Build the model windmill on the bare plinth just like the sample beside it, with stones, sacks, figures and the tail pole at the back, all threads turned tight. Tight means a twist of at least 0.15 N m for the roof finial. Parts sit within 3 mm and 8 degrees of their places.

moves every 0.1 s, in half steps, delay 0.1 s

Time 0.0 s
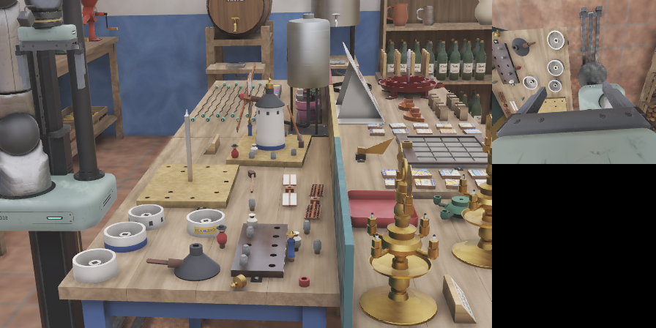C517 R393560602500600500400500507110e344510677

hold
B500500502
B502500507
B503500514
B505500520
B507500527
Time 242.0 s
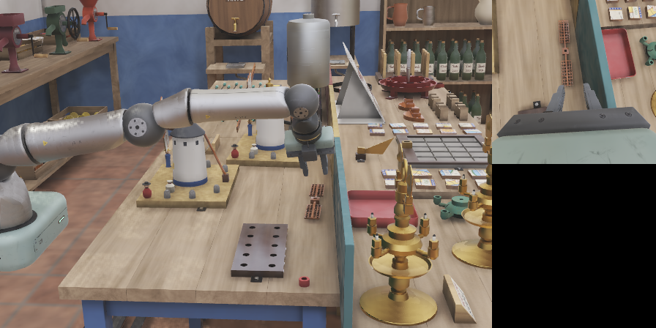C517 R538622632519586547598488483036e438585615

B500549501
B500553501
B500551500
B500544500
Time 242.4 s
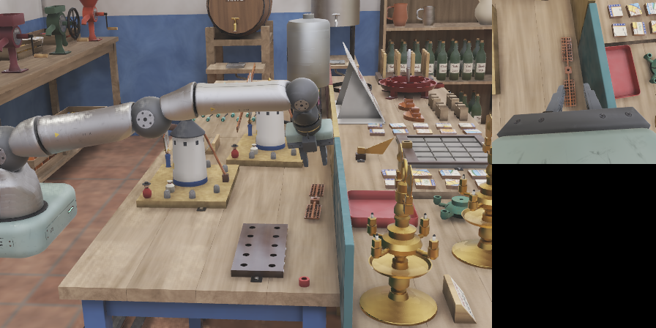C517 R540622652519586547598488483036e440585635

B500531500
R500500498 B500515500
hold
hold
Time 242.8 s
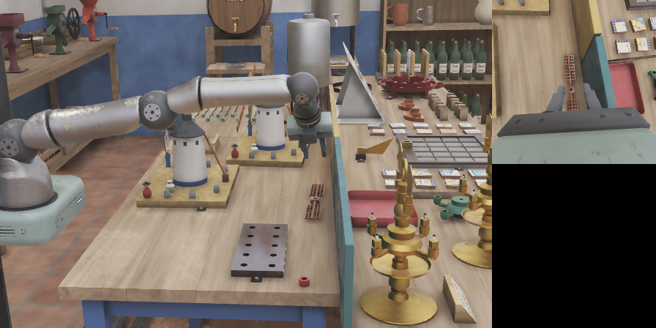C517 R541622667519586547598488483036e441585649

hold
hold
hold
R498518496
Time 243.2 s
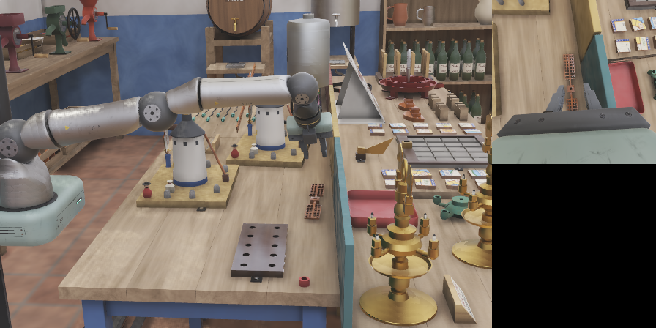C517 R541622666519586547598488483036e441586649

R495538491500502500500
R491552491
R493564493
R498576500
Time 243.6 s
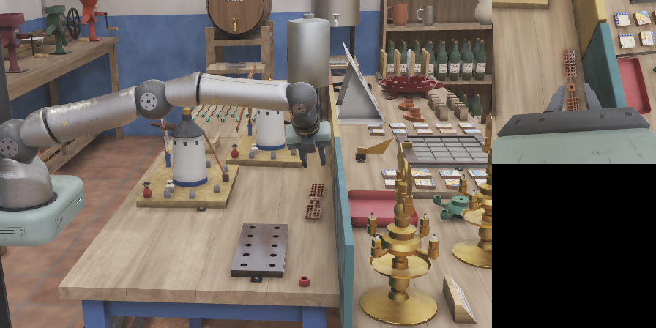C517 R540631665519586547598488482036e439577650

R501578506
R505572513
R507560513500502500500
R505546511
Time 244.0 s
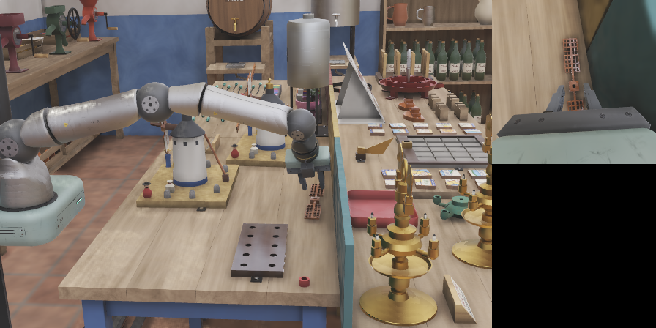C517 R540646666519586547598488482036e440581651

R503532508
R503518506
R502504502
hold
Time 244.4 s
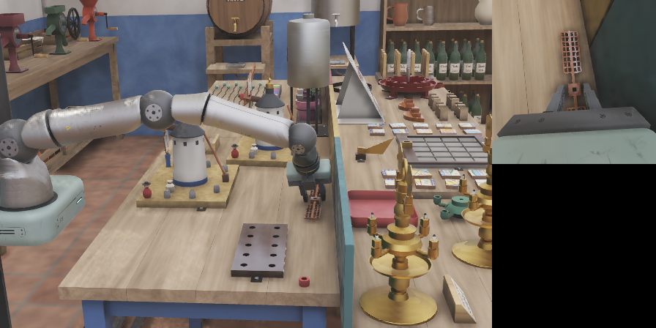C517 R541653668520586547598488482036e441586651

R498500500500500500464
R500500500
hold
hold
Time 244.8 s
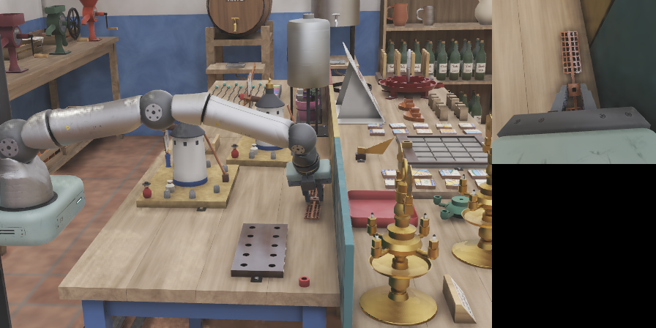C517 R541653668520586547598488482023e441585651

hold
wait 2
Re501502510
hold
R498496500498498500500e501498512
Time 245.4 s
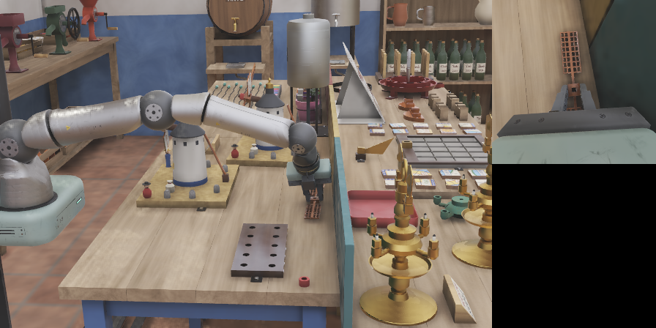C517 R541653668520586547598488482023e442586652

R495472495494492497500
R487446490488486497500
R471424476482480496500
R454416466478476495500
